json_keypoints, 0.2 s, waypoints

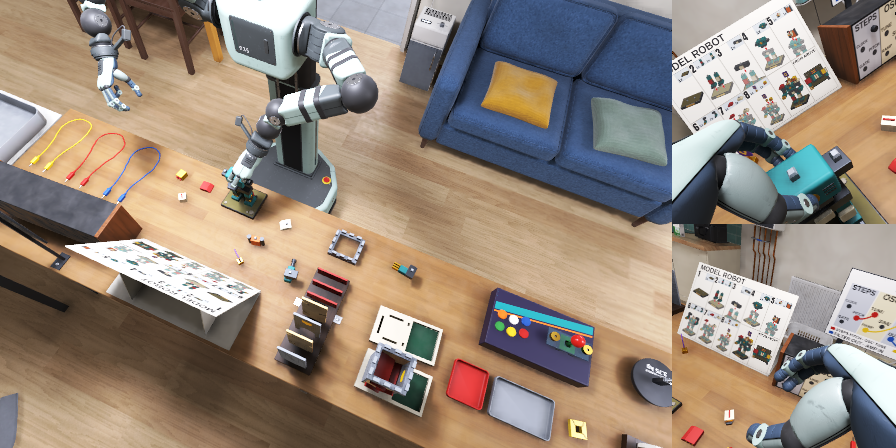R 451 -217 319, -1 58 -82, 100 0 -1, 45, tips 13 10 104, 20 68 105, 5 68 105, -8 34 55. L 464 98 163, 1 -37 -93, -100 -2 0, 34, tips 14 -15 105, 21 -61 106, 5 -62 104, -8 -36 47. Base. Camera 965 581 1154, -43 -13 -89, -40 92 6
{"right": {"points": [451.9, -286.3, 417.4, 417.9, -217.1, 319.8, 483.2, -217.0, 319.0], "thumb": [13.2, 9.9, 104.2], "index": [19.6, 67.8, 105.0], "middle": [5.0, 67.7, 104.9], "ring": [-8.2, 33.5, 55.3]}, "left": {"points": [462.4, 142.5, 274.5, 436.5, 97.7, 162.9, 490.9, 99.0, 163.0], "thumb": [13.8, -14.6, 104.5], "index": [21.0, -61.0, 105.5], "middle": [5.0, -62.3, 104.3], "ring": [-8.3, -35.9, 47.5]}, "base": [0.0, 0.0, 0.000]}

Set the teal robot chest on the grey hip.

{"right": {"points": [451.8, -286.4, 417.4, 417.8, -217.2, 319.8, 483.3, -217.1, 319.0], "thumb": [13.3, 10.3, 104.1], "middle": [5.0, 67.5, 104.8], "ring": [-8.2, 33.5, 55.4]}, "left": {"points": [460.5, 142.8, 272.0, 443.5, 97.9, 160.2, 483.3, 100.0, 160.4], "thumb": [17.5, -39.6, 97.5], "index": [18.3, -42.1, 100.2], "middle": [4.6, -55.6, 102.3], "ring": [-8.2, -35.1, 48.0]}}
